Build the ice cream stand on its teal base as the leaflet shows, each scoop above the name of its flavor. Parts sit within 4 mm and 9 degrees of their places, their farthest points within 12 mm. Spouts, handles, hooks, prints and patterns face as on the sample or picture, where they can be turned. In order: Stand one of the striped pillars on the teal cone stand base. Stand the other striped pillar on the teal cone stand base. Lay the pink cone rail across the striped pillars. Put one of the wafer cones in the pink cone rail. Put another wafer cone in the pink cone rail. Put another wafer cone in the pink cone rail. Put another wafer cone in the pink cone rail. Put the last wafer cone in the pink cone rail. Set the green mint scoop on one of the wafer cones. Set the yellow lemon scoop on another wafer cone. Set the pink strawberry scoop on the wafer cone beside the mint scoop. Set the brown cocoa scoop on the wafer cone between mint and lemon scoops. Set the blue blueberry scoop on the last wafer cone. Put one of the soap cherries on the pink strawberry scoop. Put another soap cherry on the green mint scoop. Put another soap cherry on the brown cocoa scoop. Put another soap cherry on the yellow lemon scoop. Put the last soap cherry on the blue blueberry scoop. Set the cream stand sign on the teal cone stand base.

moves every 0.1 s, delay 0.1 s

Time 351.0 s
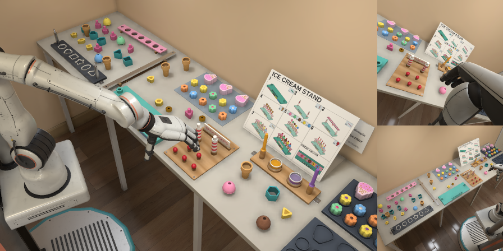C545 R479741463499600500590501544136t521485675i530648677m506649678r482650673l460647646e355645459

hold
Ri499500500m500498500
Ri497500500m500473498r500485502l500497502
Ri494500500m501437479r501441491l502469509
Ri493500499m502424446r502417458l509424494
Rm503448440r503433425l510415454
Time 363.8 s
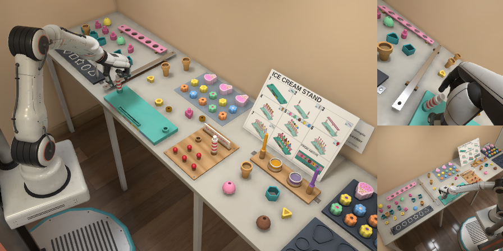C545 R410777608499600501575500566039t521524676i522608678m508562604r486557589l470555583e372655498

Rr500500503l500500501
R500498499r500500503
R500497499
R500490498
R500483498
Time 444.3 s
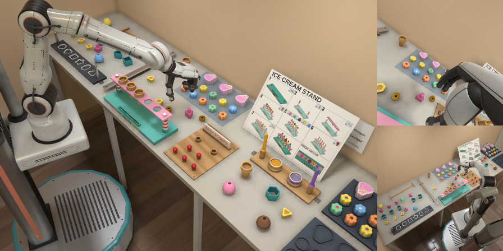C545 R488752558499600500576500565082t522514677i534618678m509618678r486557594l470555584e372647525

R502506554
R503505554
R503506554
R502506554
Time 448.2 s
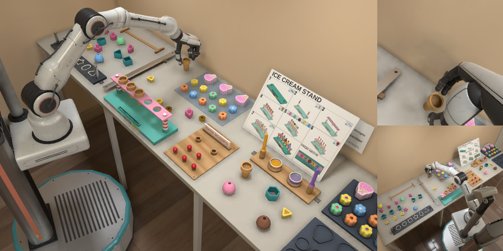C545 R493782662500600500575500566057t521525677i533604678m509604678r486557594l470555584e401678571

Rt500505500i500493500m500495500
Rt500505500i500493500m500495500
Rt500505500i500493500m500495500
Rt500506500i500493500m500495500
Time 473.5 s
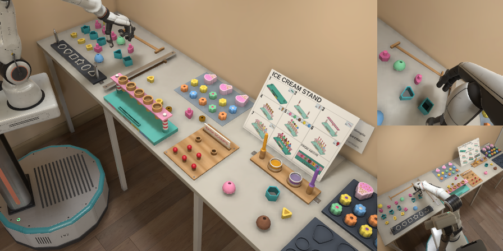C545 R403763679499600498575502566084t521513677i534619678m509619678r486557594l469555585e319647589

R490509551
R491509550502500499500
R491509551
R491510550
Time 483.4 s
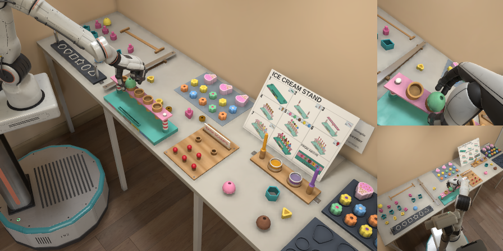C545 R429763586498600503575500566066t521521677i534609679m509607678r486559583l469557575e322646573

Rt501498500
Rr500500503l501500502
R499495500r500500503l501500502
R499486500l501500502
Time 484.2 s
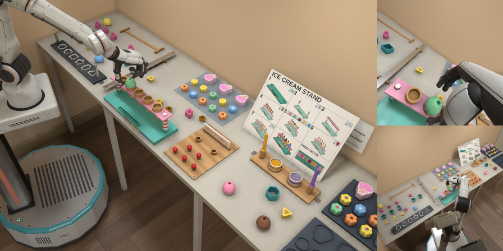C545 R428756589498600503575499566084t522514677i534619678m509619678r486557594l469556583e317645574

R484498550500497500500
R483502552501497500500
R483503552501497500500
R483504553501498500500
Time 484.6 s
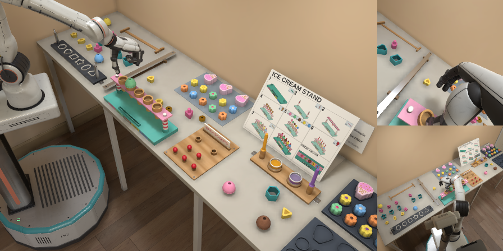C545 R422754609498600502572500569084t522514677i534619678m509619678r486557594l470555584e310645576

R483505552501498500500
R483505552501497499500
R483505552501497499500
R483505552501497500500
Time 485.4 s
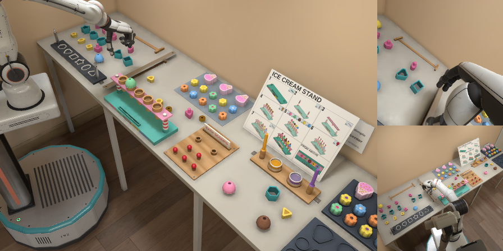C545 R407758655498600500567501574084t522514677i534619678m509619678r486557594l470555584e312645580

R483506551501497499500
R483505553501497500500
R484505553
R483505553502498500500
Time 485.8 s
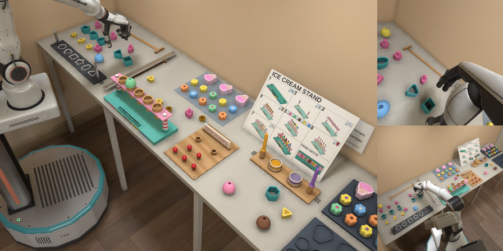C545 R400761677499600500563501577084t522514677i534619678m509619678r486557594l470555584e317646587

R483505551502497500500
R483505552501497500500
R483505552501497500500
R483505551501497499500
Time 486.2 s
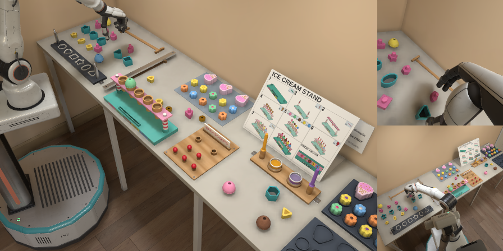C545 R392764701499600500561501580084t522514677i534619678m509619678r486557594l470555584e322650599

R484505551
R484505551501498500500
R484505551502497500500
R484505550502497500500
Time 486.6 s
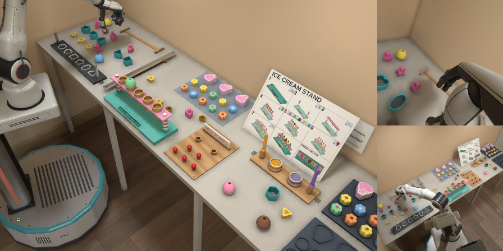C545 R384766724499600499558501582084t522514677i534619678m509619678r486557594l470555584e326656613

R484505551501497500500
R484505551501498499500
R484505551501498499500
R484505550501497499500
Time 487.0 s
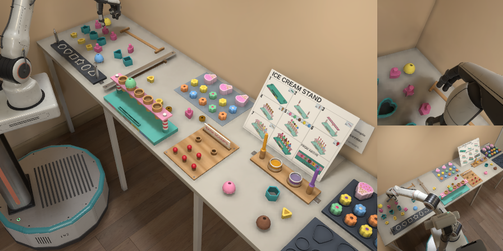C545 R377769747499600499554501584084t522514677i534619678m509619678r486557594l470555584e327665628

R485506550502497500500
R485508551502498500500
R485511548501498499500
R487514543501498499500
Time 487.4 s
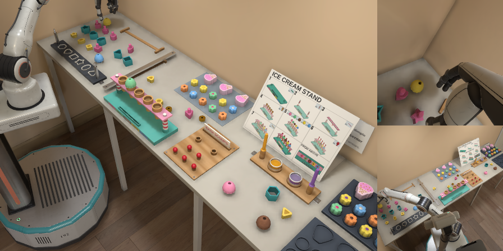C545 R370771770499600499551502586084t522514677i534619678m509619678r486557594l470555584e327681644

R490516535502498499500
R494517522
R497514511
R500507504
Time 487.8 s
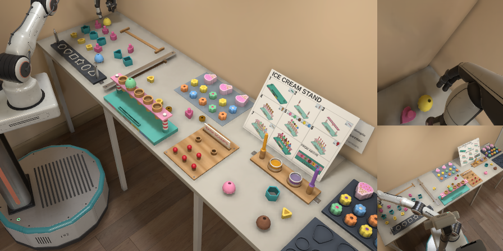C545 R365778785500600498549501587084t522514677i534619678m509619678r486557594l470555584e326700655

hold
hold
hold
hold
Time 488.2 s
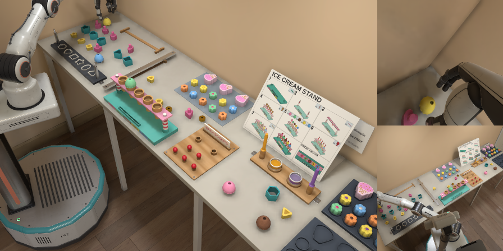C545 R364781787500600500549500587084t522514677i534619678m509619678r486557594l470555584e326702656

R499508499t500504500i500497500m500496500
R499518500500499501500i500496500m500495500
R499526500t500505500i500496500m500495500
R500525499501500500500t499504500i500495500m500495500
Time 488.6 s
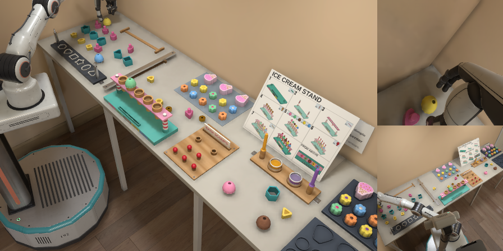C545 R364785787500600499548501588078t522517677i534616678m509616678r486557594l470555584e327704657

R499520498t499504500i500495500m500495500
R499513499t500504500i500495500m500495500
Rt500504500i500494500m500495500
R500501498t500504500i500494500m500495500
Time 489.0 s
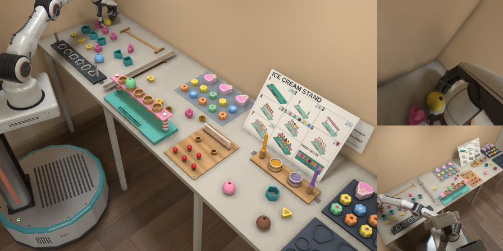C545 R364794787500600500548500588067t521521677i534610679m509610678r486557594l470555584e327707657

Rt500504500i500493500m500495500
Rt500504499i500493499m500495500
Rt500505499i500493499m500495500
Rt500504500i500494500m500495500
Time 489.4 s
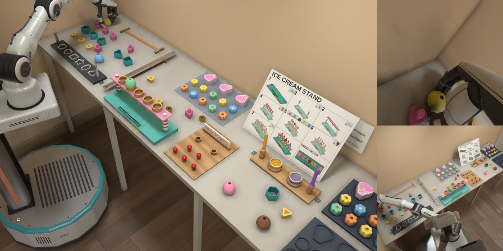C545 R364795787500600500548500588054t521526677i534602678m509603678r486557594l470555584e327707657

Rt500503500m500495500
Rt500499500i500501500m500495500
R499499499t500499500m500495500
Rm500495500
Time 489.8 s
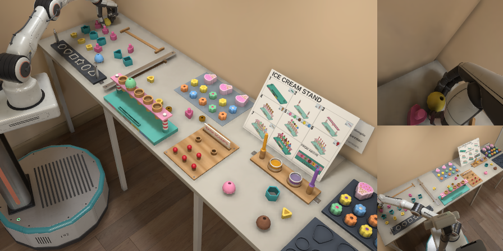C545 R364795787500600500548500588047t521529676i534598678m509596678r486557594l470555584e327707657

Rm500495500
Rt500504500i499499500m500500499
Rt500509499i499496499m500499499r500501497l500501498
Rt501514498i499494499m500497498r500500496l501500496
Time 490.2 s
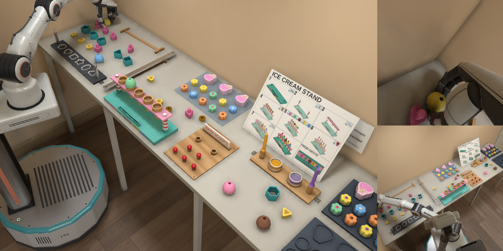C545 R364795787500600500548500588046t521528677i534599678m509593678r486557594l470555584e327707658

Rm500494498r500500496l501501496
Rt501512498i500494499m500493498r500500496l501501496
Ri500493499r500500496l501501496
Rr500500496
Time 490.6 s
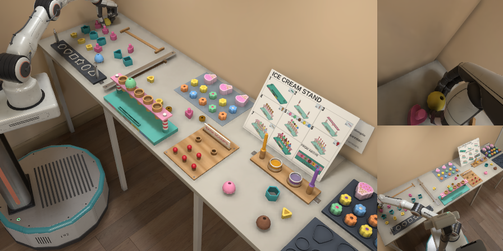C545 R364795787500600500548500588043t522531676i534597678m509593677r486557589l470556580e327707658

Ri499494499r500501496l500501497
R499498498r499501496l500501497
hold
Rr499501497l500501497
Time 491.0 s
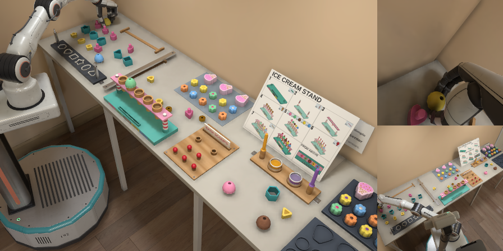C545 R364795787500600500548500588043t522531676i534597678m509593678r486558584l470558575e327707657

R500498499
hold
R500493498r500502499l500501499
R500484498
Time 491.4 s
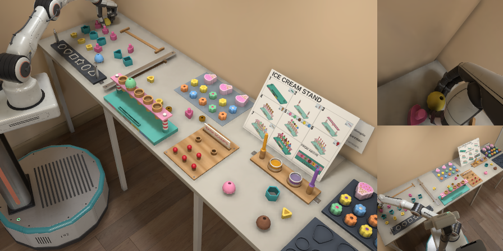C545 R364795787500600500548500588043t522531676i534597678m509593678r486558581l469559573e327707657

R501471494
R504461486r500502499
R509457475500501500500
R513463465
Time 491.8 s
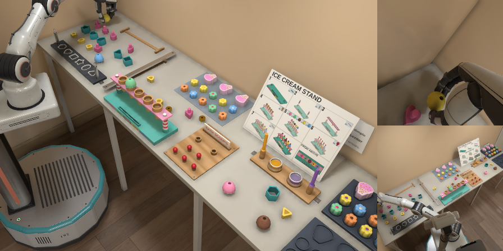C545 R365784784500600501548500588043t522531676i534597678m509593678r486560580l469560572e327698654

R515471457500502501500
R516479453499503501500
R517485451
R518489450499502500500
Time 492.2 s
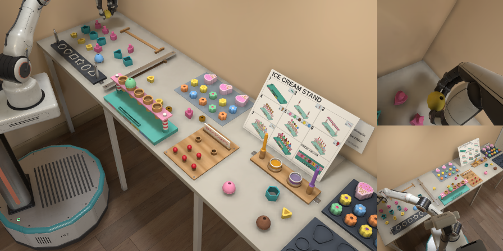C545 R372771767500600501551499586043t522531676i534597678m509593678r486561580l469560572e327678641

R519491450499502500500
R518491449499502501500
R519491449498503501500
R519491449
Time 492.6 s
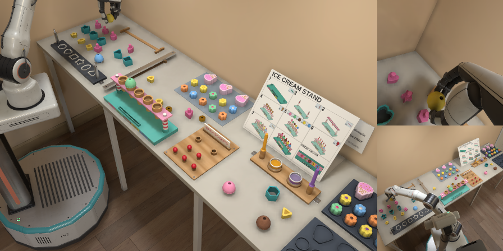C545 R380767746500600502553499585043t522531676i534597678m509593678r486561580l469560572e328664626

R518492449499502500500
R519491449499502500500
R519491449499502501500
R519491450499502501500
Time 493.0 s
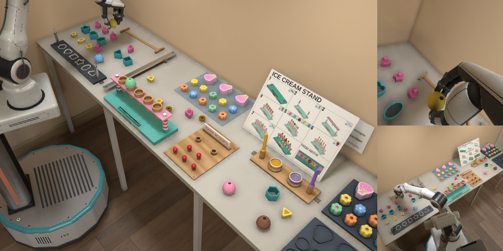C545 R389763724500600502556499583043t522531676i534597678m509593678r486561580l469560572e327655612

R519492449498503500500
R518491449
R518491449499502500500
R520491449499502501500
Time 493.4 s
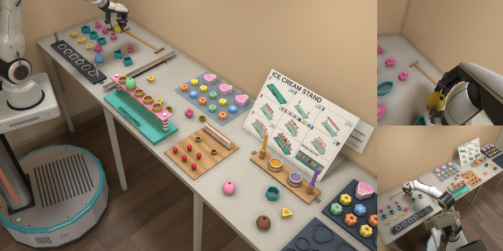C545 R397760702500600501559499581043t522531676i534597678m509593678r486561580l469560572e324650599

R520491449499502501500
R519491450499502500500
R519491449499503500500
R519491449
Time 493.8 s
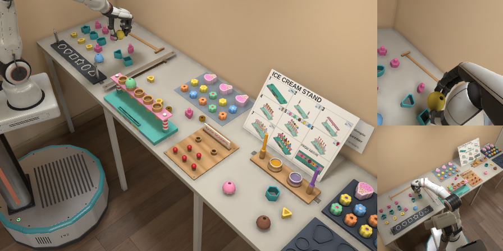C545 R406756680499600502561499579043t522531676i534597678m509593678r486561580l469560572e320647589

R519492449498502500500
R519492449498502500500
R519492449499502501500
R519491449499503500500
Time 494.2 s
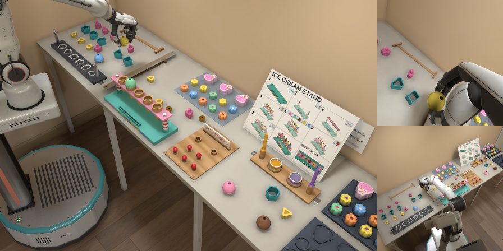C545 R414753658499600501564499577043t522531676i534597678m509593678r486561580l469560572e316646582

R519491449499503500500
R519492450
R520492450499502500500
R520491449498503500500
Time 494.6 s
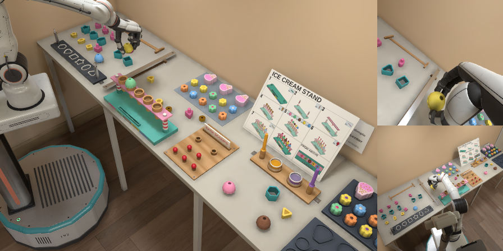C545 R422749637499600502567499575043t522531676i534597678m509593678r486561580l469560572e314645579

R519491449
R519492449499502501500
R519491449499502501500
R519492449499502500500
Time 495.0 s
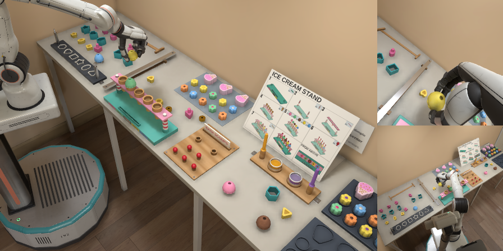C545 R431746615499600502569500572043t522531676i534597678m509593678r486561580l469560572e316645577

R519492450499503500500
R519492450
R519492450499502500500
R519495449499503500500
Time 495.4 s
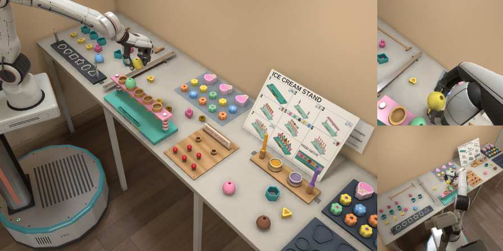C545 R439742593499600502572500570043t522531676i534597678m509593678r486561580l469560572e322646574

R518502450
R518510452499502500500
R515521459499502500500
R511532469499502500500
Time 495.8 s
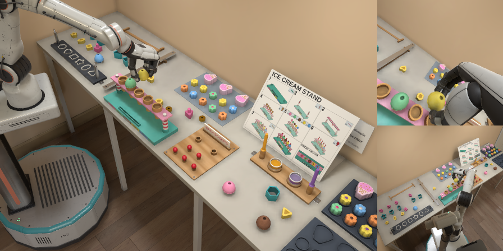C545 R448743571498600502574500567043t522531676i534597678m509593678r486561580l469560572e332649569

R506535481
R502527492
R500516499
R499506501
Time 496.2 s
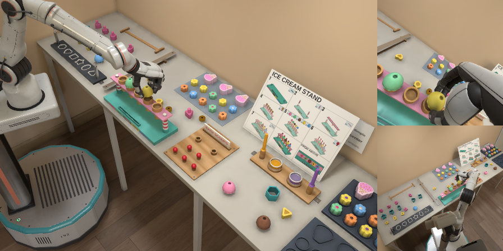C545 R452757562498600502575500566043t522531676i534597678m509593678r486561580l469560572e341653564

hold
hold
hold
hold
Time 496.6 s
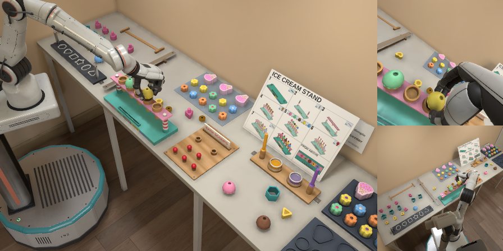C545 R452758562498600501575501566043t522531676i534597678m509593678r486561580l469560572e341653564

hold
R499500502
hold
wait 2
R498502499500500501500
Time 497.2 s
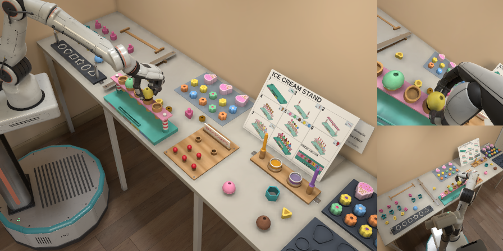C545 R452759562498600501575501566043t522531676i534597678m509593678r486561580l469560572e341653564

R498505499
R498506499500500501500
R499506500
R499505500
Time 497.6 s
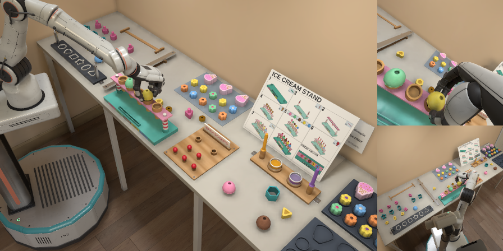C545 R451761562497600501575502566043t522531676i534597678m509593678r486561580l469560572e342654564

R499505500
hold
hold
hold
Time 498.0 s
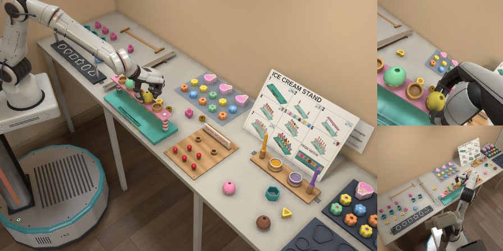C545 R451763562497600501575502566043t522531676i534597678m509593678r486561580l469560572e343654563

hold
Rt501506499i500497499m500497499
Rt500501500i500499500m500499500
Rt500499500i500501500m500501500
Rt500499500i500502500m500502500
Rt500498500i500503500m500503500
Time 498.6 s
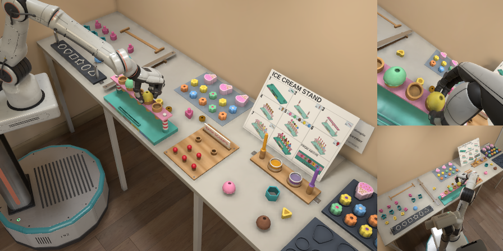C545 R451763562497600501575502566046t522529677i534598678m509594678r486561580l469560572e343654563

Rt500498500i500503500m500503500
Rt500493500i500509500m500512500r500497504l501498504
Rt500488500i500513500m500517500r500496505l500498504
Rt500485500i500516500m500519500r500498508l501497508
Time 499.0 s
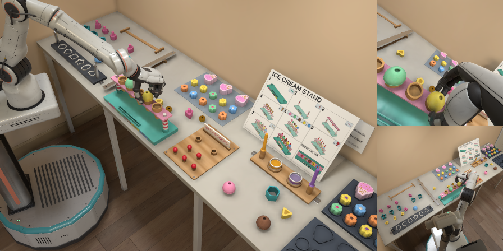C545 R451763562497600501575502566059t522524677i534605678m509603678r486559582l469558574e343654563

Rt500491500i500511500r500499505l500499505
Rt500497500r500500503
Rr500500503l500500502
Rr500500503l501500502
